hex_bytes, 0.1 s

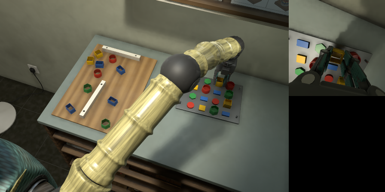R 388 1039 822, 0 100 0, 96 0 -29, 34. Base. Camera 1091, 1 82 57, 100 -1 0

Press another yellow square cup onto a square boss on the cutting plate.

8027FE821800800800C79800800800
